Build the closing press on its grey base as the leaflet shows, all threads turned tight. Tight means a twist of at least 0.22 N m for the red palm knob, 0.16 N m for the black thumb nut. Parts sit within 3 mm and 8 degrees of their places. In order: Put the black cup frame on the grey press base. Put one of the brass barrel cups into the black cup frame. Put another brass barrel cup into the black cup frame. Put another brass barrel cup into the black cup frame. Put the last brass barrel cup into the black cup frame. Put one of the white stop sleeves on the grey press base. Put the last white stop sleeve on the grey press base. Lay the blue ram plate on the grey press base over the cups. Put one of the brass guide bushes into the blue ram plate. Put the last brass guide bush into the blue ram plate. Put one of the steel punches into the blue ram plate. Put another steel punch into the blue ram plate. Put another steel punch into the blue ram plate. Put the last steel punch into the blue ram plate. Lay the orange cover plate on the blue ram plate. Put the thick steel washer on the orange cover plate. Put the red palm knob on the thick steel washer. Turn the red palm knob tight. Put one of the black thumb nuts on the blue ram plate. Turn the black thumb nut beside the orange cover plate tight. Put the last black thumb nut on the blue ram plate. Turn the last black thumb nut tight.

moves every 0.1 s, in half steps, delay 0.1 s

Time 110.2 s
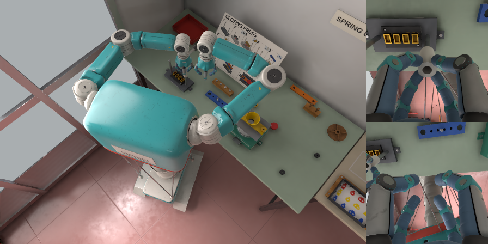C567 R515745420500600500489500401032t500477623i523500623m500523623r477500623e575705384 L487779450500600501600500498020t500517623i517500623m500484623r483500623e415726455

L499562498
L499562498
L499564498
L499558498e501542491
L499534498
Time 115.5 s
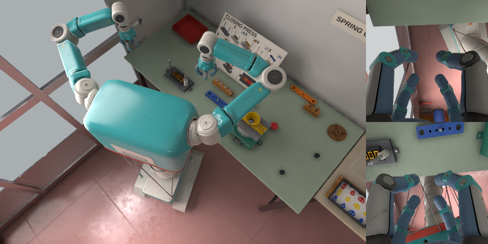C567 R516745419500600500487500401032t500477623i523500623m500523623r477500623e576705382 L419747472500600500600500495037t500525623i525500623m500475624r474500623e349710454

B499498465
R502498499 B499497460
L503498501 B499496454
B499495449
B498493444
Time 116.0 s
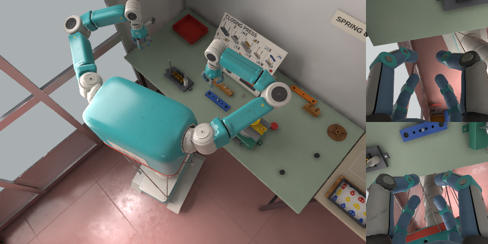C567 R524745408500600500473500404032t500477623i523500623m500523623r477500623e577705364 L436747474500600500598500481037t500525623i525500623m500475624r474500623e363710466

B498491438
B498489433
R502498499 B497487430
L502498499 B496485428
B496482424
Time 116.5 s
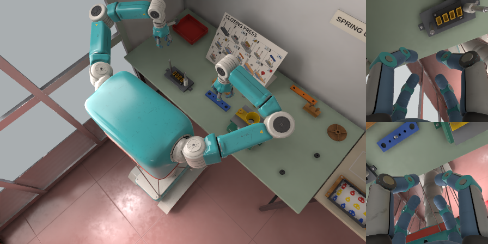C567 R533745389500600500451500413032t500477623i523500623m500523623r477500623e575705335 L464747474500600500591500458037t500525623i525500623m500475624r474500623e390710483

R500498497 B496479421
B496477420
L500498500 B496474417
B497471416
B498468414
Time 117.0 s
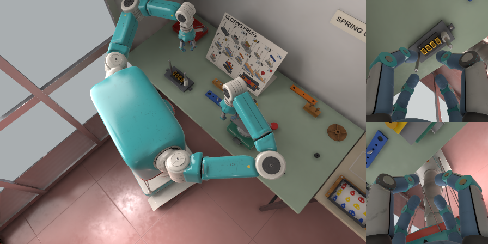C567 R538745363500600500428500431032t500477623i523500623m500523623r477500623e563705299 L496747465500600500575500434037t500525623i525500623m500475624r474500623e428710495

B500466411
B502463412
L501498498 B503460418
B504458433
B504455442
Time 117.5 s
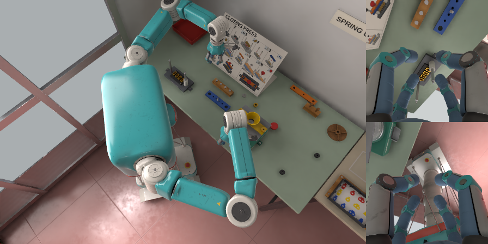C567 R535745332500600500409500460032t500477623i523500623m500523623r477500623e536705264 L530747442500600500548500412037t500525623i525500623m500475624r474500623e476710493

B504452444
B504450449
B503448454
R500498502 L498498502 B502446460
B502443465
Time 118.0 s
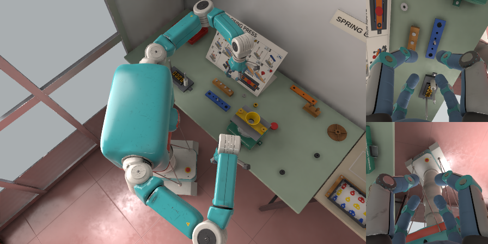C567 R527745311500600500401500485032t500477623i523500623m500523623r477500623e510705244 L552747418500600500523500403037t500525623i525500623m500475624r474500623e515710481

B501441467
B501440472
B501438477
B501436483
L500498500 B500435494
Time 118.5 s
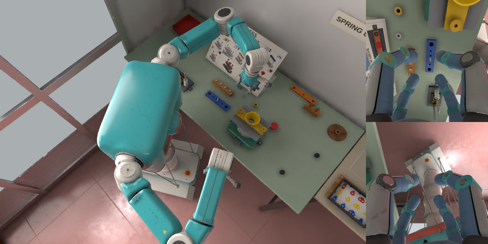C567 R520745298500600500400500503032t500477623i523500623m500523623r477500623e490705235 L563747400500600500506500400037t500525623i525500623m500475624r474500623e538710468

B499434500
B498434497
B498434491
hold
hold
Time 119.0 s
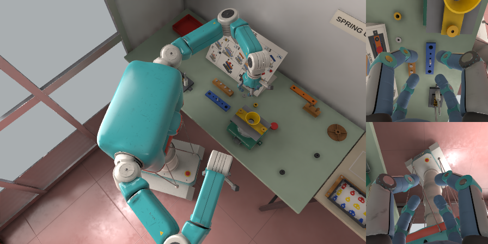C567 R519745296500600500400500506032t500477623i523500623m500523623r477500623e487705234 L565747397500600499503499400037t500525623i525500623m500475624r474500623e542710465

hold
hold
hold
hold
hold
